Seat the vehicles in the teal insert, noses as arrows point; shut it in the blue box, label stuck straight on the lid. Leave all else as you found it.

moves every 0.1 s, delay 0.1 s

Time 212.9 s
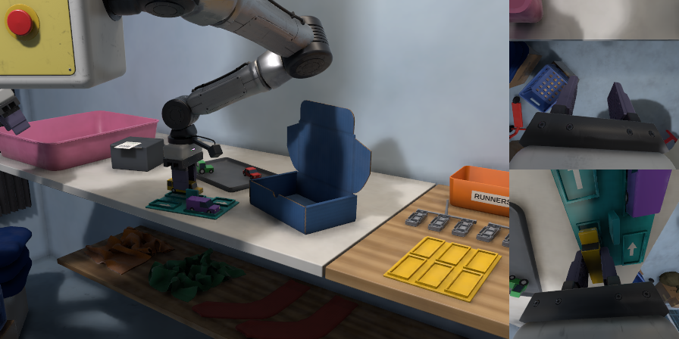C516 R458600552500600500457500410023e527516527 L359564560532591528566500425051e271512512

R500507500
hold
hold
R500501500500500500512
hold
hold
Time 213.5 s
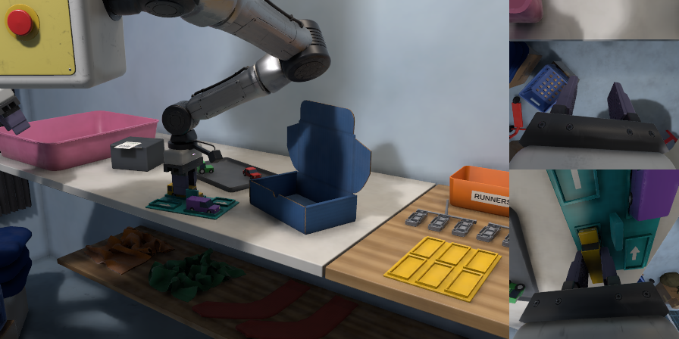C516 R458603552500600500457500410023e526518527 L359564560532591528566500425051e271512512

hold
hold
hold
R500498500
R500493500
R500485501
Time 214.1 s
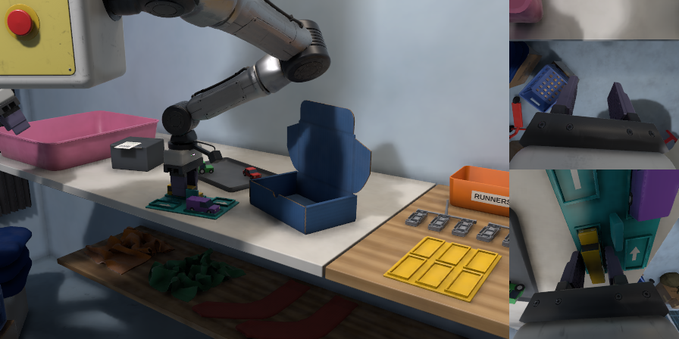C516 R458603551500600500457500410035e526518527 L359564560532591528566500425051e271512512

R501474504500499500500
R502466510500496500518
R504474528500489500500e499478510
R506488546500481500500
R508496556500477500500
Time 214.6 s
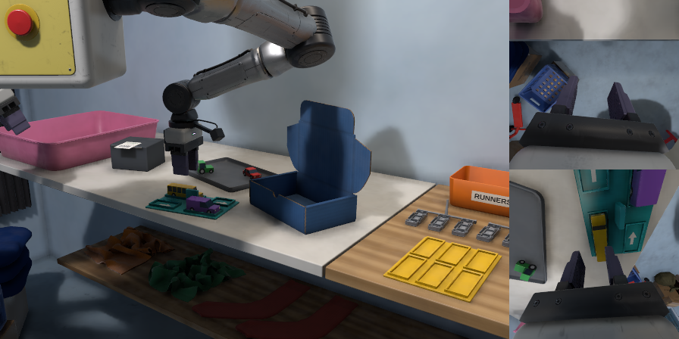C516 R459590557500600500464500407036e528510529 L359564560532591528566500425051e271512512

R509497558500476500500
R509498557500476500500
R508499557500476500500
R507499554501478500500
R507499547501480500500e474500516
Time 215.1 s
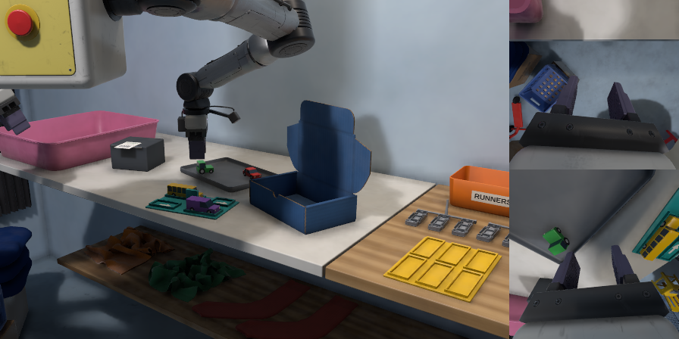C516 R464589588500600499508499400053e518507538 L359564560532591528566500425051e271512512

R506500533501485499500
R503500521501491499500
R501501509500496500500
hold
hold
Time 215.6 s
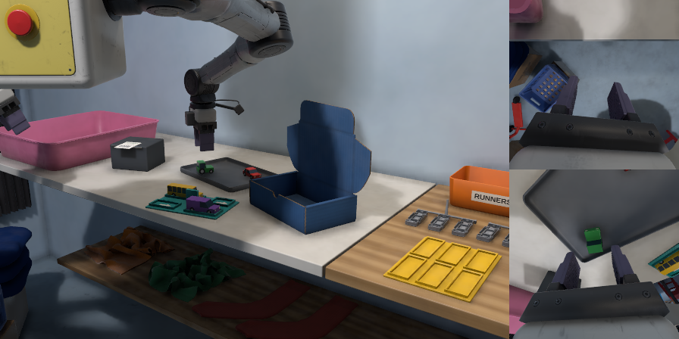C516 R466588604500600500531500405053e508507543 L359564560532591528566500425051e271512512

hold
hold
R500508500
R500517500
R500525500
R500527500
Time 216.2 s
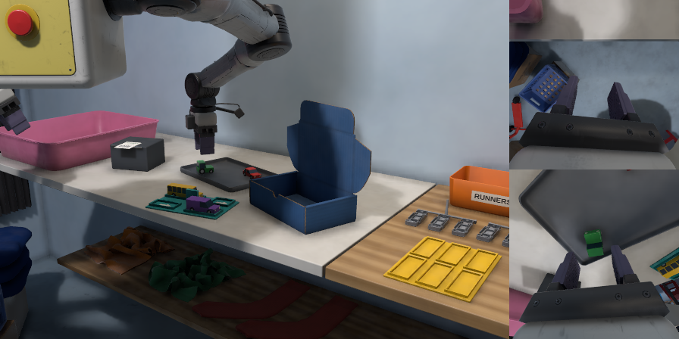C516 R466592604500600500531500405053e507510543 L359564560532591528566500425051e271512512

R500524500
R500518500
R501510500
hold
hold
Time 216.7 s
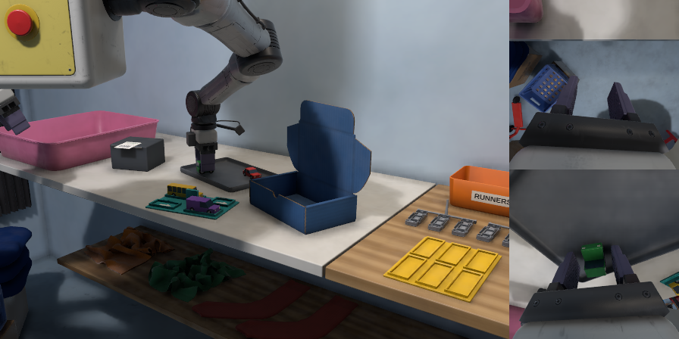C516 R466603604500600500531500405053e503517543 L359564560532591528566500425051e271512512

R500500500501500500469
hold
R500500500
hold
hold
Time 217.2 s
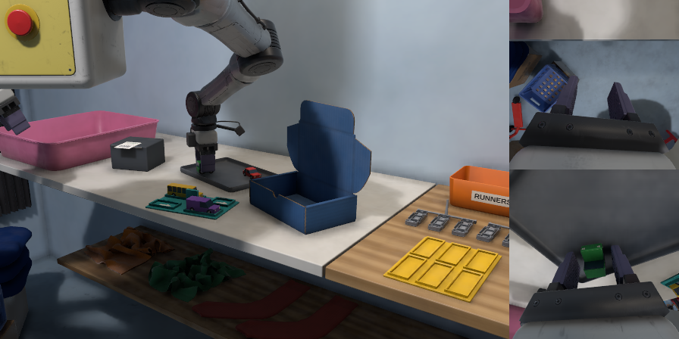C516 R466603604500600501531501405052e503517542 L359564560532591528566500425051e271512512

hold
hold
hold
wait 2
R499492500
R499483499
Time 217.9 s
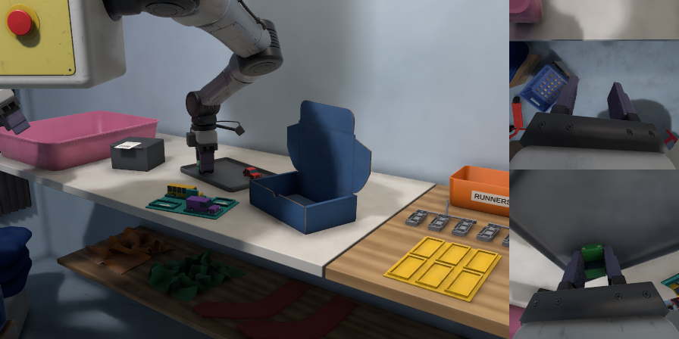C516 R466603604500600501531501405032e503517542 L359564560532591528566500425051e271512512

R501470496500501500500e515477502
R504464488499504500500e524473497
R508473468499511500500e535480487
R513489449499517500500e542487478
R515499438499520500500
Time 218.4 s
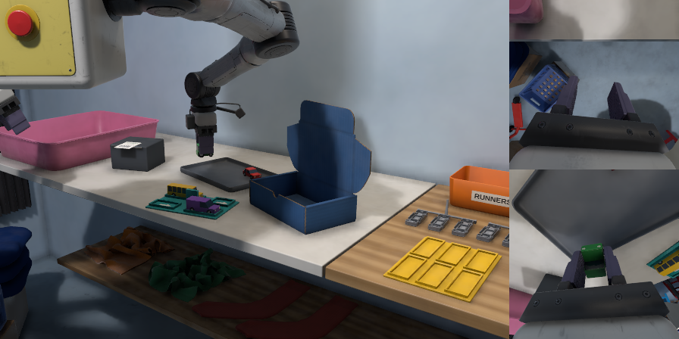C516 R467589598500600501523501403032e514507540 L359564561532591528566500425051e271512512

R515500438499521500500
R515500438499522500500
R515500438499522500500
R515501437499521500500e531499466
R514502439499520500500e528499466
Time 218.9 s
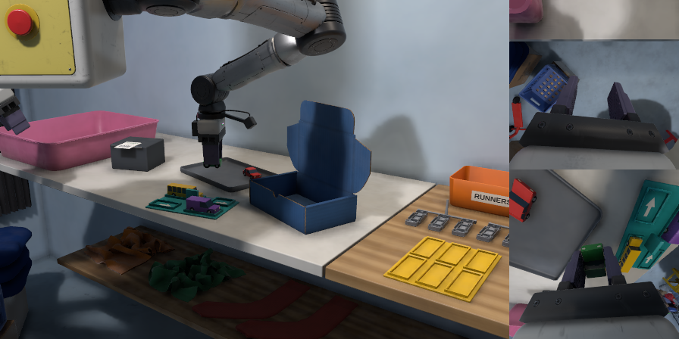C516 R476588565501600500484500401032e535505523 L359564560532591528566500425051e271512512

R512508449500518500500e521504470
R509515461500514500500
R505519478499507500500
R501518493
R500510500
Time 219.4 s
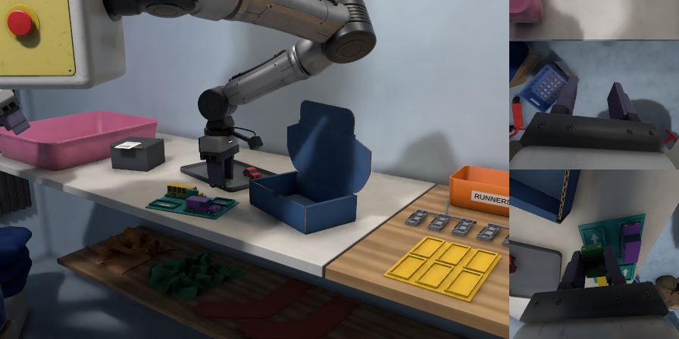C516 R481594541501600500458500409032e545507510 L359564560532591528566500425051e271512512

R500503501
hold
hold
hold
hold
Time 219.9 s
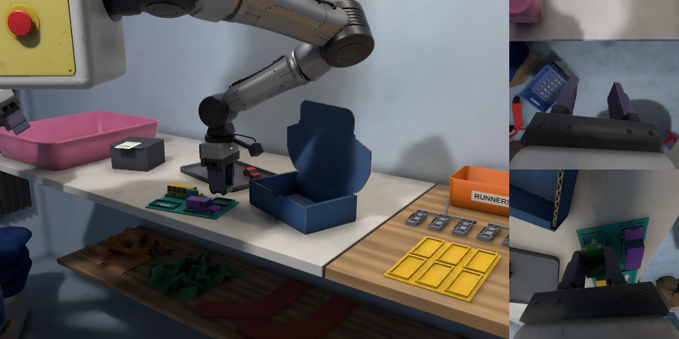C516 R481597541501600499458500409032e544509510 L359564560532591528566500425051e271512512

hold
R500505500501501500500
R500510499501501501500
R500512499
R500510500
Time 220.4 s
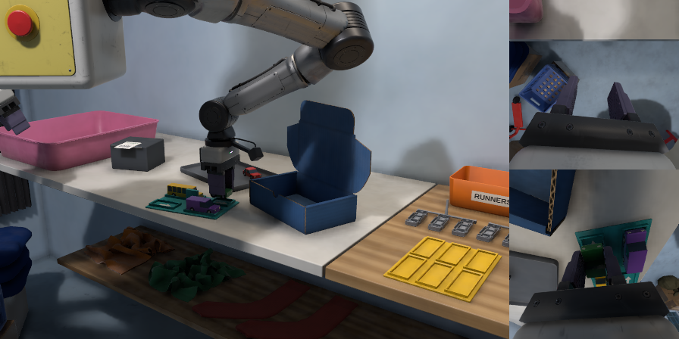C516 R481599541500600500457500410032e544510510 L359564560532591528566500425051e271512512

R500509501500501500500
R500507500
R500504500
hold
hold
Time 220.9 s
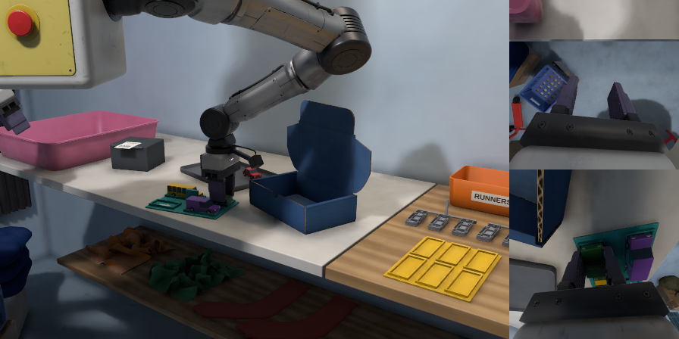C516 R481603541500600500456500410032e543512511 L359564560532591528566500425051e271512512

R500500500500500500510
hold
hold
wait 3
R500499500
R500493500
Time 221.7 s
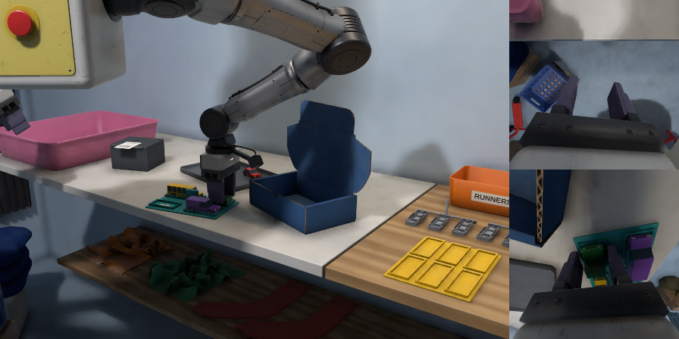C516 R481603541500600500456500410042e543512511 L359564560532591528566500425051e271512512

R500485501
R501474503500501500500
R503467509500504500506e507481498
R509474527500513500500e502484504
R516488545500522500500e496493509
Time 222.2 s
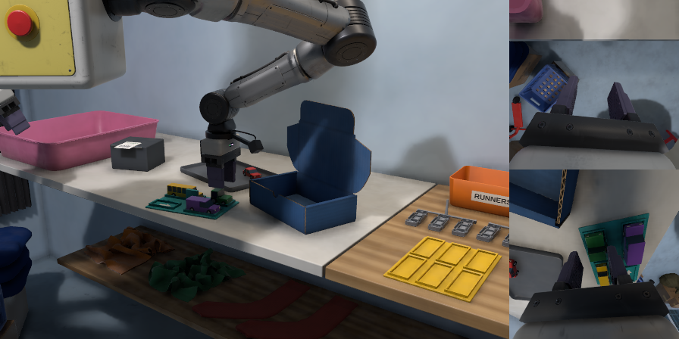C516 R482593542500600500454500411042e545507509 L359564560532591528566500425051e271512512

R518497554500526500500e491497515
R519499556500527500500e488499518
R519499556500527500500
R519499555500527500500
R518499551500525500500
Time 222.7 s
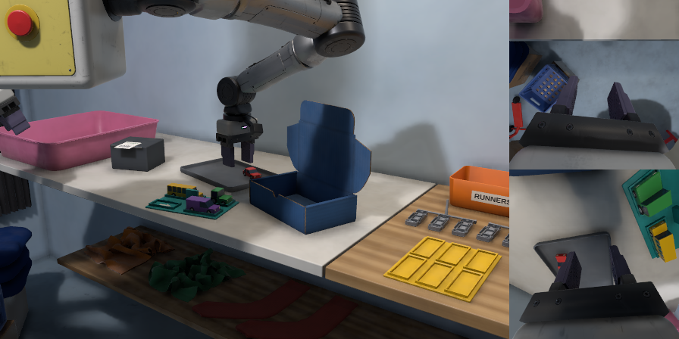C516 R491589570500600500419500442048e541505517 L359564560532591528566500425051e271512512

R516499545501522500500
R512500533501516499500
R507501520500510499500
R503501508
hold
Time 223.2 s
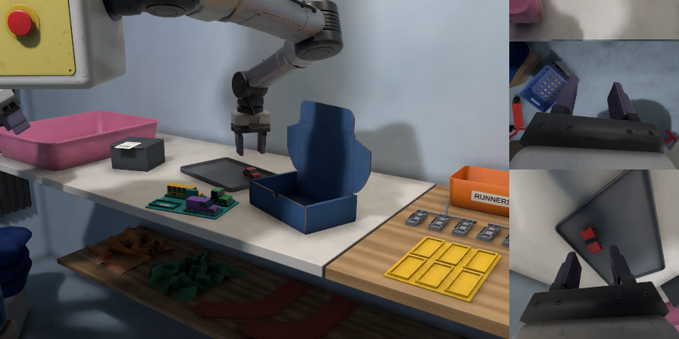C516 R499589591500600500404500474048e532508526 L359564560532591528566500425051e271512512

R500500500
hold
hold
R500503500500497500500
R500508500500492500500
